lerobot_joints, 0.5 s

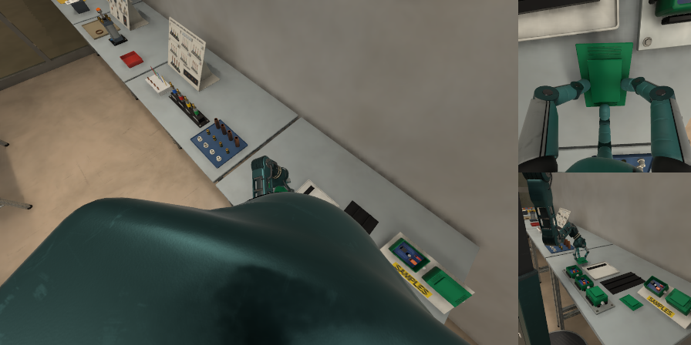R joints -27 4 93 -40 -92 -98, 402 89 49, 0 -1 -100, -54 84 -1, 49, tips 0 -34 152, 32 18 152, -25 14 152. Torso joints 836. Base. Camera 80 27 859, 39 18 -90, 43 -90 0
{"j1.pos": -27.5, "j2.pos": 4.0, "j3.pos": 92.8, "j4.pos": -40.1, "j5.pos": -92.0, "j6.pos": -98.4, "grip.pos": 33, "thumb_x.pos": 0.0, "thumb_y.pos": -34.1, "thumb_z.pos": 152.4, "index_x.pos": 31.5, "index_y.pos": 18.2, "index_z.pos": 152.4, "middle_x.pos": -24.8, "middle_y.pos": 14.3, "middle_z.pos": 151.7, "t1.pos": 835.5, "forward.pos": 0.0, "left.pos": 0.0, "turn_left.pos": 0.0}

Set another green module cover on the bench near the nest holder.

{"j1.pos": -27.3, "j2.pos": 4.1, "j3.pos": 92.7, "j4.pos": -39.8, "j5.pos": -91.9, "j6.pos": -98.2, "grip.pos": 33, "thumb_x.pos": 0.0, "thumb_y.pos": -33.6, "thumb_z.pos": 152.8, "index_x.pos": 29.4, "index_y.pos": 17.0, "index_z.pos": 152.9, "middle_x.pos": -29.1, "middle_y.pos": 16.5, "middle_z.pos": 152.7, "t1.pos": 835.5, "forward.pos": 0.6, "left.pos": 0.0, "turn_left.pos": 7.0}
